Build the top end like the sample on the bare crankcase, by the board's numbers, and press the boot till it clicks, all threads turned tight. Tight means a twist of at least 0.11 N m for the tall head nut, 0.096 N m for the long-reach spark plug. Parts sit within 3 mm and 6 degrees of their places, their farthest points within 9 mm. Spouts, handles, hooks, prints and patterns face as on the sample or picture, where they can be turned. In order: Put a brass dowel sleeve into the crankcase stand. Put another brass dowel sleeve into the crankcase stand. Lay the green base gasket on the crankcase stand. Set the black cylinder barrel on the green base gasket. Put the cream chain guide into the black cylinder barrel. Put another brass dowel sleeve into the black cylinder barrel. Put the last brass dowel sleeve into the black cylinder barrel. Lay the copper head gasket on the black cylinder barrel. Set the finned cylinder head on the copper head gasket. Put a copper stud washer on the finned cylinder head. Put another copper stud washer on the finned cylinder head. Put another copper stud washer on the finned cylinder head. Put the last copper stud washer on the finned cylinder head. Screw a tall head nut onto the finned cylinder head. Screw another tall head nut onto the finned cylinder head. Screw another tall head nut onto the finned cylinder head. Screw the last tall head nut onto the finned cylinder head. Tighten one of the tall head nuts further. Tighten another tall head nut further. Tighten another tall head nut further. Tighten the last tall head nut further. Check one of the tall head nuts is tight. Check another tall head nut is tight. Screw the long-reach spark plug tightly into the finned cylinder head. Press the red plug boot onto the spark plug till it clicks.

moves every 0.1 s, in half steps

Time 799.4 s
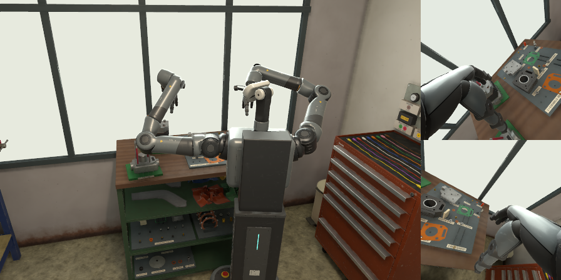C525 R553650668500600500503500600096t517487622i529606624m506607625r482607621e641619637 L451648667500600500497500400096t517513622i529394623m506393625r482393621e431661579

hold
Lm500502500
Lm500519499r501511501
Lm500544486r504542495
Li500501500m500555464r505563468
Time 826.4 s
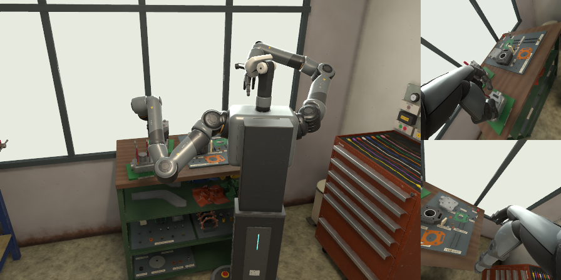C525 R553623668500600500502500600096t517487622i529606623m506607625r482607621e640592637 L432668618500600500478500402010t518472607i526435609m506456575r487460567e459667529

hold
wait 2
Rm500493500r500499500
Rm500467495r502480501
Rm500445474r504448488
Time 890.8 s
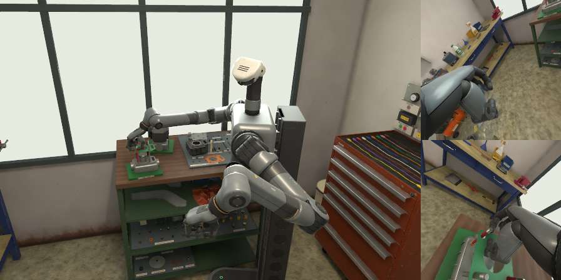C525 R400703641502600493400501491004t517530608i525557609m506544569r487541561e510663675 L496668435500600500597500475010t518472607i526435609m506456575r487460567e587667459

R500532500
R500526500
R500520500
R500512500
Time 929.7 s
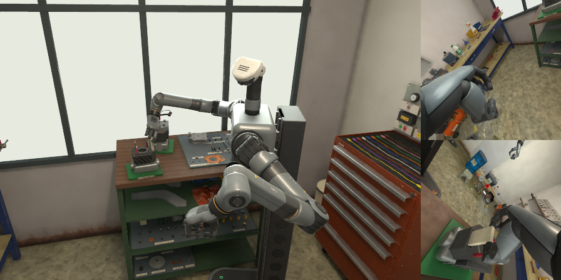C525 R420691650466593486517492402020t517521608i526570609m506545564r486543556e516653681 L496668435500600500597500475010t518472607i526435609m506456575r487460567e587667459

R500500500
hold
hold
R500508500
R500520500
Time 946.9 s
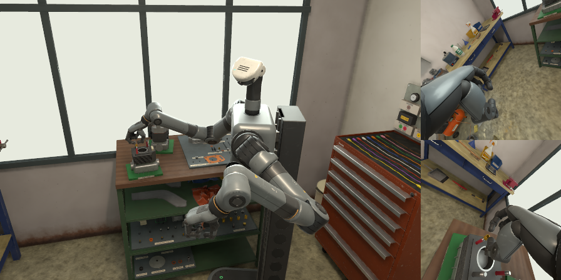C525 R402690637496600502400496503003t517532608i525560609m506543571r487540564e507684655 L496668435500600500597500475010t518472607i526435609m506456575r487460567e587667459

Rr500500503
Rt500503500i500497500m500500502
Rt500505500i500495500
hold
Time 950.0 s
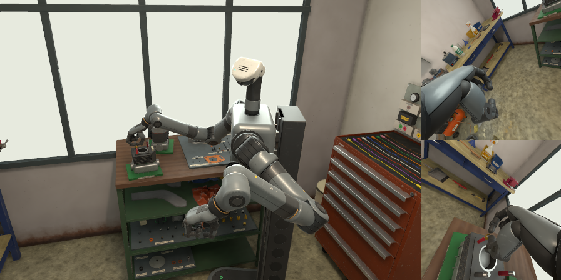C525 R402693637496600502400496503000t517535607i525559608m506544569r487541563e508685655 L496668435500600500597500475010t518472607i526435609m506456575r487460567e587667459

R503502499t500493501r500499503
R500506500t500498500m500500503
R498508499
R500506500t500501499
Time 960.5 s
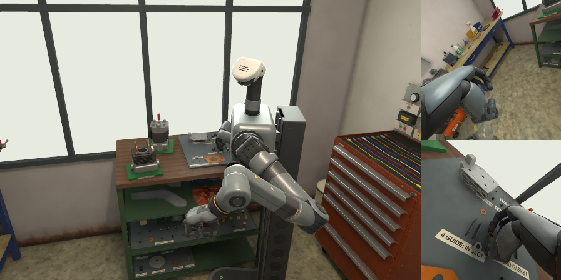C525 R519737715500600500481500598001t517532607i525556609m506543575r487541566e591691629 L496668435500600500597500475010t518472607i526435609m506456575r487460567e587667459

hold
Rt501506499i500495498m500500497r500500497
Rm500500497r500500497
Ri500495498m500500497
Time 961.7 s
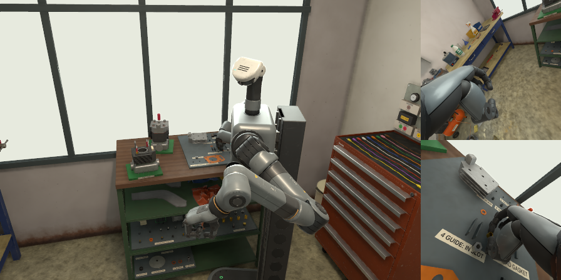C525 R519737715500600500481500598000t517534607i525555609m506544565r487542557e591691629 L496668435500600500597500475010t518472607i526435609m506456575r487460567e587667459

Rt500499500i500501500
Rt500498500i500502500
Rt500498500i500502500
Rt500497500i500503500
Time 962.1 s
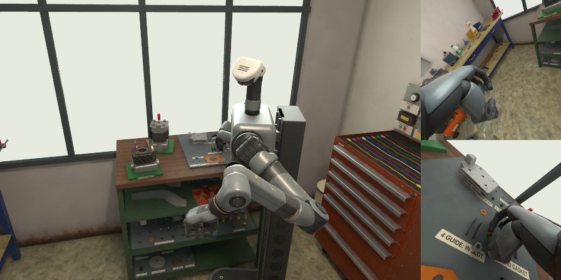C525 R519737715500600500481500598002t517532608i525557609m506544566r487542559e591691629 L496668435500600500597500475010t518472607i526435609m506456575r487460567e587667459

Rt500496500i500506500m500500504r500499503
Rt500498500m500500506r500499505
Rm500500506r500499506
Rt501501500m500500505r500500505
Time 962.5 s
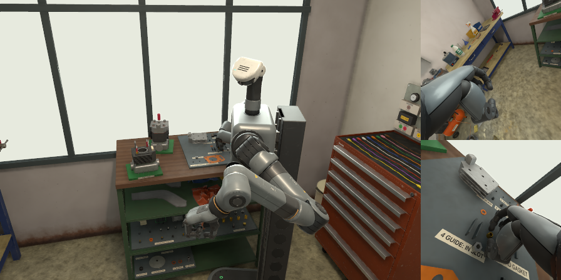C525 R519737715500600500481500598008t517529608i525563609m506543571r487540563e591691629 L496668435500600500597500475010t518472607i526435609m506456575r487460567e587667459

Rr500500503
Rr500500502
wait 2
Rm500500501
R498500499
hold
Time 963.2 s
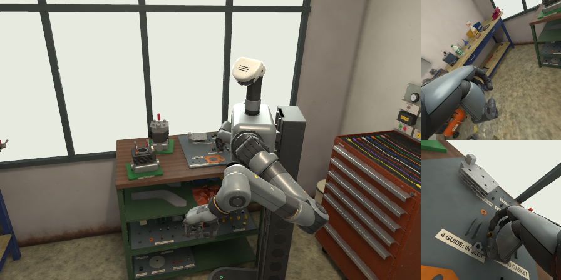C525 R519737715500600500481500598007t518530607i525563609m506543575r487540567e591691629 L496668435500600500597500475010t518472607i526435609m506456575r487460567e587667459

hold
hold
Rt500504500i500495500
hold
Rt500504500i500495500
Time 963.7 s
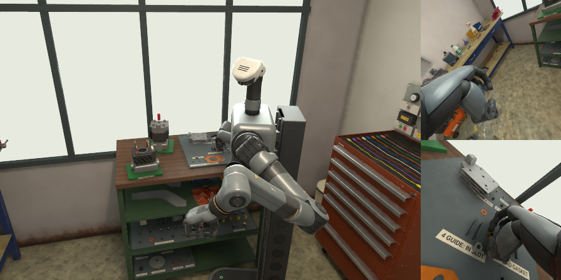C525 R519737715500600500481500598002t518533607i525559609m506543575r487540567e590691629 L496668435500600500597500475010t518472607i526435609m506456575r487460567e587667459

Ri500495500
Rt500499500i500499500
Rt500499499i500498498m500500499
Rt501503498i500497497m500500497r500500497
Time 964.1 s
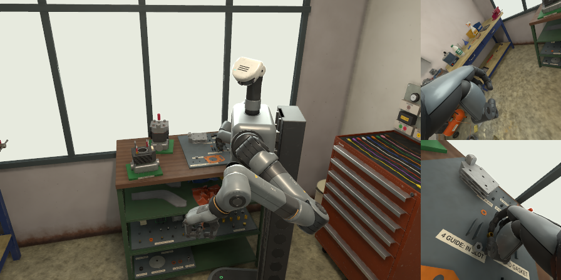C525 R519737715500600500481500598002t517532608i525557609m506543575r487540567e590691629 L496668435500600500597500475010t518472607i526435609m506456575r487460567e587667459

Rt501505497i500495497
Rm500500497r500500497
Rt501505498i500495498m500500497r500500497
Rm500500497r500500497
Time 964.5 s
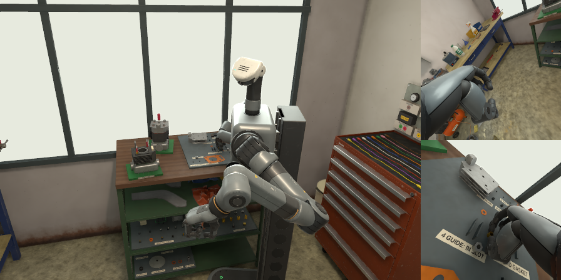C525 R519737715500600500481500598000t517534606i525556608m506543571r487540563e590691629 L496668435500600500597500475010t518472607i526435609m506456575r487460567e587667459

Rt501503500i500497500m500500497r500500497
Rt500501500i500499500m500500497r500500497
Rr500501498
Ri500498499m500501498
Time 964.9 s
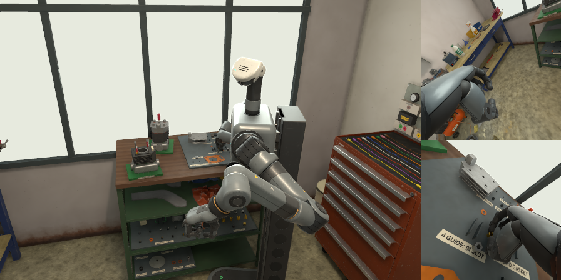C525 R519737715500600500481500598000t517533607i525556609m506544567r487541559e590691629 L496668435500600500597500475010t518472607i526435609m506456575r487460567e587667459

Rt501503500i500497499m500501500r500501500
hold
hold
R500498500
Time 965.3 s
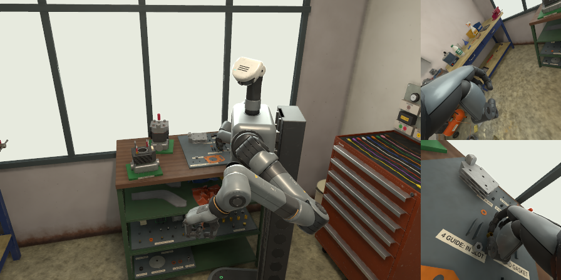C525 R519737715500600500481500598000t517533608i525556609m506545567r487542559e590691629 L496668435500600500597500475010t518472607i526435609m506456575r487460567e587667459

R500496500
R500490500
R498484499
R491476495
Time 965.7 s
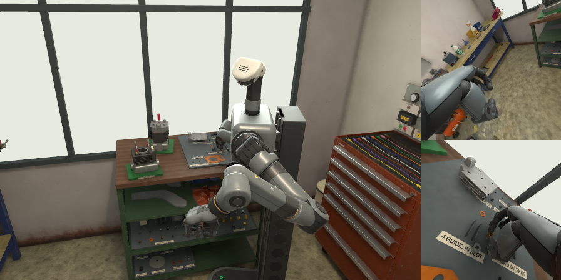C525 R519734715500600500481500598000t517533608i525556609m506545567r487542559e591691630 L496668435500600500597500475010t518472607i526435609m506456575r487460567e587667459

R480468489502494501500
R451456477502482501500
R423446461500468500500e498492537
R403446450498456499500e493490551
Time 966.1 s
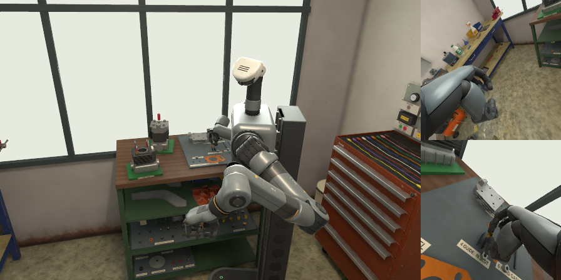C525 R506724709500600501464499593000t517533608i525556609m506545567r487542559e590690634 L496668435500600500597500475010t518472607i526435609m506456575r487460567e587667459

R396448445500448500500t501503498r500500501e484488558
R392450444500446500500t501504498i500496498
R390452443500446500500m500500499r500500499
R389452443500446500500t501505498i500495497m500500498r500501498
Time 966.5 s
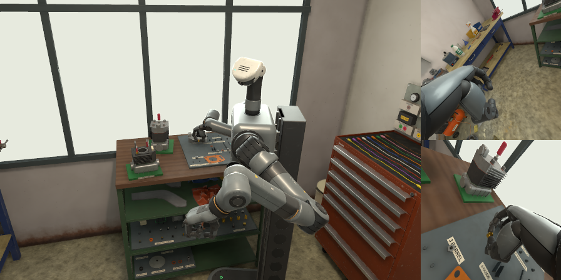C525 R483713696500600502430499572000t517534607i525556609m506545567r487542559e585688647 L496668435500600500597500475010t518472607i526435609m506456575r487460567e587667459

R389456443500446500500i500494497m500500497
R390456443499446502500t501506498r500501498
R389458443499446502500
R389458443499446502500m500500499
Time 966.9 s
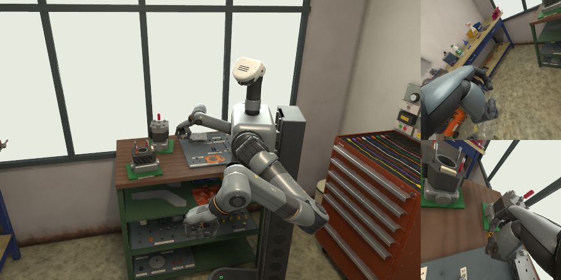C525 R459704684499600502408498538000t517534607i525555609m506545564r486543557e570686662 L496668435500600500597500475010t518472607i526435609m506456575r487460567e587667459

R387458442499446502500
R387460442499448502500
R387460440499446502500
R387462440497446501500
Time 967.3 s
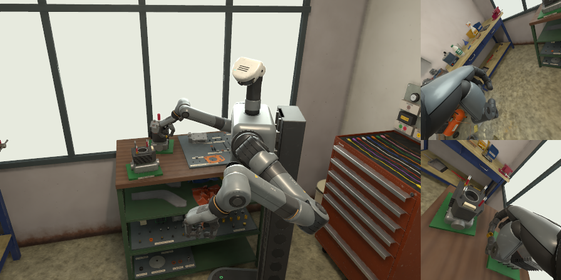C525 R438696672498600502400498504000t517534607i525555609m506545564r486543557e548681672 L496668435500600500597500475010t518472607i526435609m506456575r487460567e587667459

R387466442497448501500
R395474447499458502500
R413484453499468502500
R441496467499482502500
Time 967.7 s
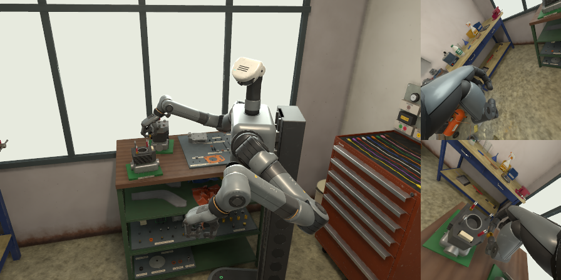C525 R415690660498600501405498470000t517534607i525555609m506545564r486543557e524675674 L496668435500600500597500475010t518472607i526435609m506456575r487460567e587667459

R468506483499494502500
R486508493499498502500t502505498i500495498
R494504498t502503499i500497499
Rt502502499i500498499m500500502r500499501
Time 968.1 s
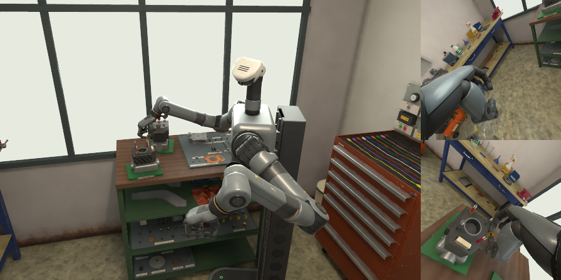C525 R412691658497600501405498469000t517534607i525556609m506545564r486543557e520674673 L496668435500600500597500475010t518472607i526435609m506456575r487460567e587667459

Rt501502499r500499502
Rm500500503
R500500500r500500502
Rt501503499i500497498
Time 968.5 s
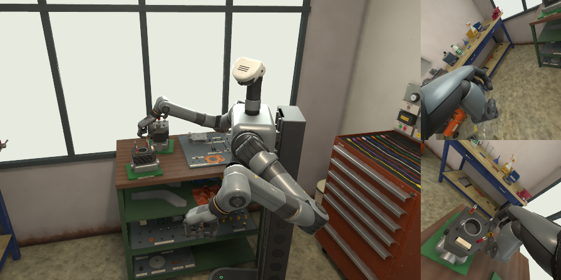C525 R412691658497600501405497469000t517534607i525556609m506545567r487542559e520674673 L496668435500600500597500475010t518472607i526435609m506456575r487460567e587667459

R499504502497500501500t501504499i500496498
R499508502496500501500m500500499r500500499
R499510502
R500508500t501504498
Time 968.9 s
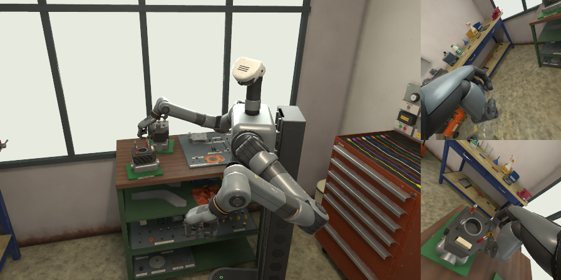C525 R412693658497600499405497469000t517534608i525556609m506545566r487542559e520675672 L496668435500600500597500475010t518472607i526435609m506456575r487460567e586667459

R500508500
R500506500
R500504500
R500506500
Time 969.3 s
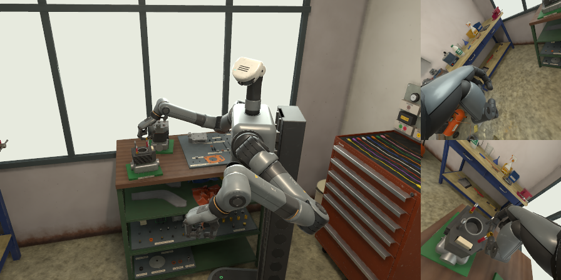C525 R412694658497600499405496469000t517534607i525556609m506545566r487542558e520675672 L496668435500600500597500475010t518472607i526435609m506456575r487460567e587667459

R500508500
R500508500t501504499i500495498m500500499r500500499
Rt501505499r500501499
Ri499494497m500500498r500501499
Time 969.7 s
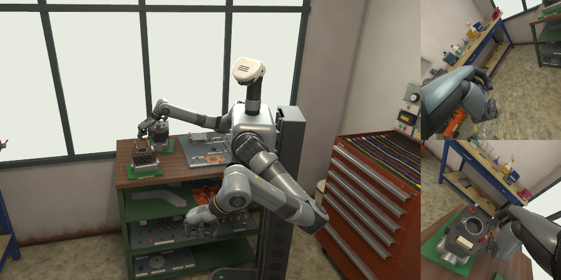C525 R412695658496600499405496469000t517535607i525555609m506545565r487542558e521676672 L496668435500600500597500475010t518472607i526435609m506456575r487460567e587667459

Rt501506498i499493497r500501499
Rt502507497i500493496
Rt502506498i500494497
R500502500t501502499i500498499
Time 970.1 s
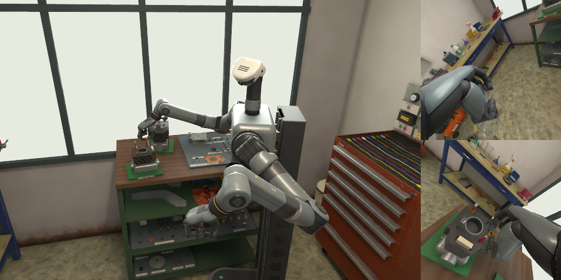C525 R412695658497600499405496469000t517535607i525555609m506545564r486543557e521676672 L496668435500600500597500475010t518472607i526435609m506456575r487460567e587667459

R501498498t500499500i500501500
R503492499501500503500t500498500i500502500
R503486497503500503500t500498500i500502500
R501482498t500498500i500502500r500500501
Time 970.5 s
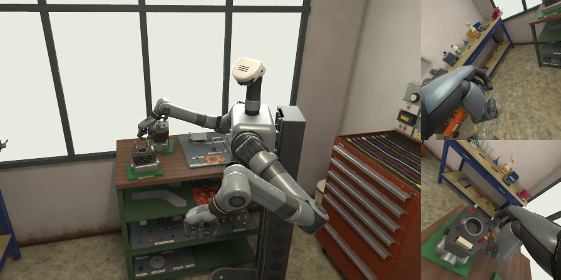C525 R412693658495600500405496469002t516533607i525558609m506545564r486543557e521676672 L496668435500600500597500475010t518472607i526435609m506456575r487460567e587667459

R501482498
R500486500i500503500m500500503r500499502
Rt501500501m500500506r500499504
R499498502m500499507r500499505
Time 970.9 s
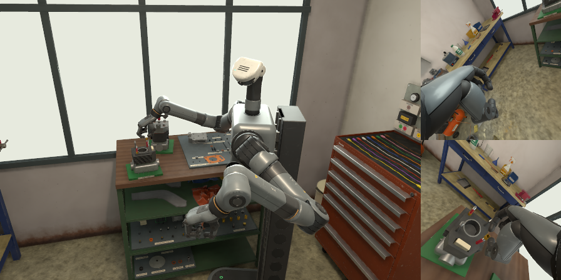C525 R412691658495600500405496469004t517532607i525561609m506544568r487542560e520675673 L496668435500600500597500475010t518472607i526435609m506456575r487460567e587667459

R500500500m500499507r500499505
Rm500500505r500499504
Rr500499504
Rt500503500i500497500m500500502r500499503
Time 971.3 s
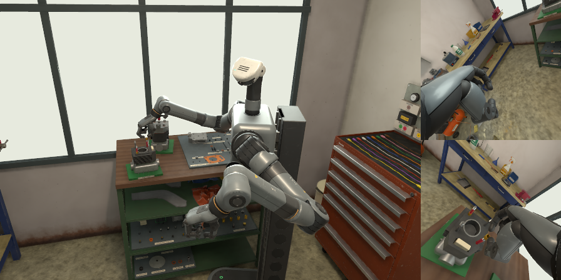C525 R412690658495600500405496469004t517532608i525561609m506544574r487541566e520675673 L496668435500600500597500475010t518472607i526435609m506456575r487460567e587667459

Rt500505500i499495500m500500501
Ri499495500
Rt500504500i499495500
Rt500503500i499495500
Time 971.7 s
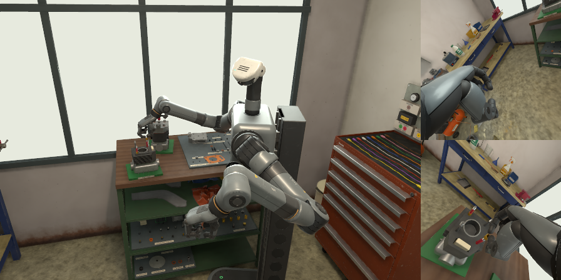C525 R412690658495600500405496469000t517537608i525555609m506544575r487540567e520675673 L496668435500600500597500475010t518472607i526435609m506456575r487460567e587667459

Rt500503500i499495500
Rt500504500
Rt500504500
Rt501502498i500497498r500500499
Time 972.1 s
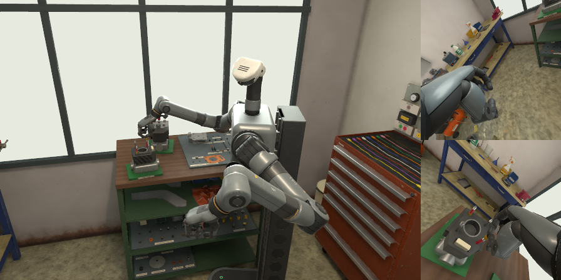C525 R412690658495600500405496469000t517540608i524551610m506544575r487540567e520675673 L496668435500600500597500475010t518472607i526435609m506456575r487460567e587667459

R500504500t501502498m500500497r500500497
R500508500
R500510500m500500497r500500497
R500510500m500500497r500500498
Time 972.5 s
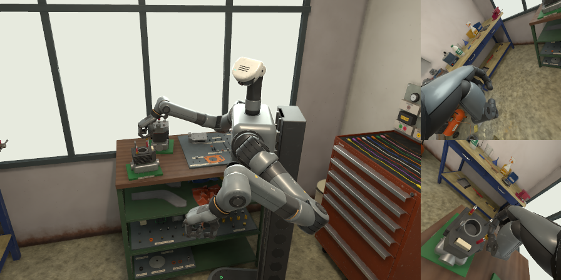C525 R412691658495600500405495469000t517540607i524551609m506544572r487540563e521675673 L496668435500600500597500475010t518472607i526435609m506456575r487460567e587667459

R500514500t501503499i500497498r500501498
R499516502t501505498i500495497m500500497r500501498
R499518502t501506498i499494497m500500497r500500497
R499520502m500500497r500500497
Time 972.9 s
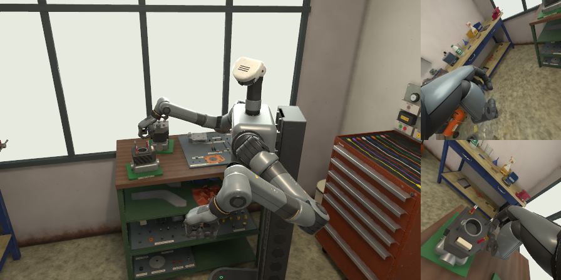C525 R412692658495600501405495469000t517540607i524551608m506544568r487541561e521675672 L497668435500600500597500475010t518472607i526435609m506456575r487460567e587667459

R500522500m500500497
R498522499m500500497r500501498
R498520499r500501498
R500520500m500501498
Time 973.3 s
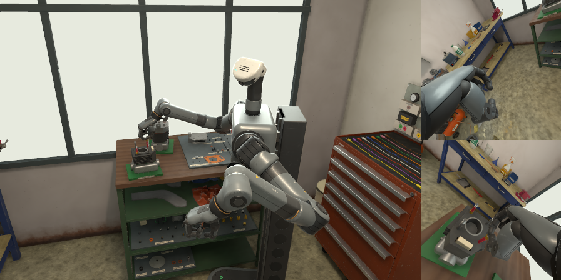C525 R412694658494600501405495469000t517540606i524550608m506544564r487542557e521676672 L497668435500600500597500475010t518472607i526435609m506456575r487460567e586667459

Rr500501498
hold
R497502501
hold
R497504501500500500500
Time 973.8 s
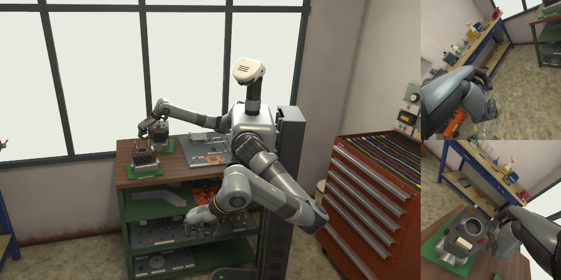C525 R412693658495600500405496469000t517540607i524550609m506545564r486543556e521676672 L496668435500600500597500475010t518472607i526435609m506456575r487460567e587667459

hold
hold
hold
R503506499t502504498i500496497m500500501r500500501
Rt501499499i500502498m500499505r500499505
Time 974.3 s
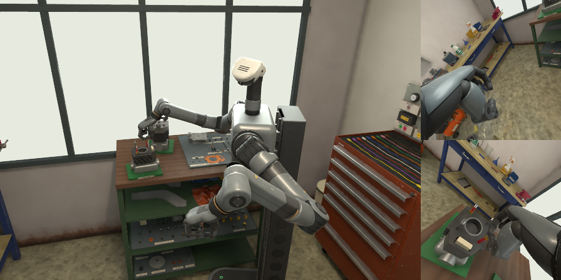C525 R412694658495600501405495469000t517540607i524551609m506545564r486543557e521676672 L496668435500600500597500475010t518472607i526435609m506456575r487460567e587667459

Rt501492501i501510500m500498508r500497507
R500502500t500490501i501512500m500500506r500499505
Rt500490502i501509501m500501506r500500506
R500504500t499492502m500500504r500500504
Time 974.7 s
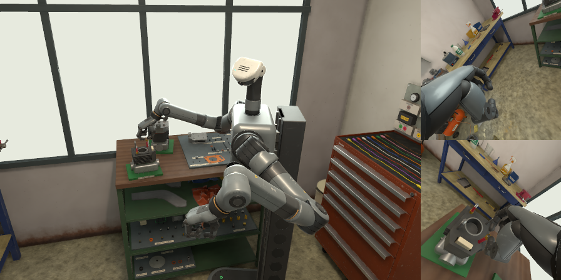C525 R412694658495600500405496469005t517531607i525562608m506544573r487541565e521676672 L496668435500600500597500475010t518472607i526435609m506456575r487460567e587667459

R500508500t500494502
R500508500t500499500
R500506500t500501500
hold
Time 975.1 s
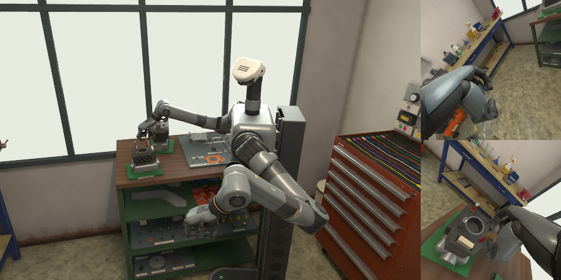C525 R412695658495600500405495469008t517529608i525562609m506543574r487540566e522676672 L496668435500600500597500475010t518472607i526435609m506456575r487460567e587667459

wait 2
R500498500t500505500i499495501
R500496500
R500496500501498498500i499495500
Rt500498499i499494499
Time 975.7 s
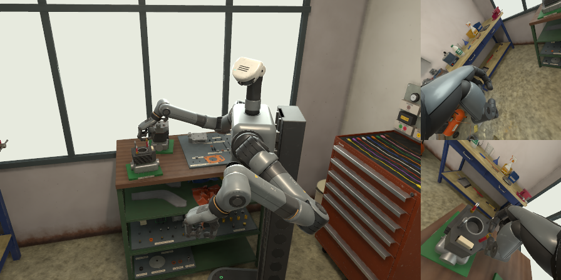C525 R412695658496600501405496468001t517533608i525558609m506543574r487540566e521676672 L496668435500600500597500475010t518472607i526435609m506456575r487460567e586667459

R498500499500500500500i499494499
Rt501499499i500499499
R500504500t501507497i500495496m500500499r500500499
R502504501t502514495i499491493m500500497r500500497
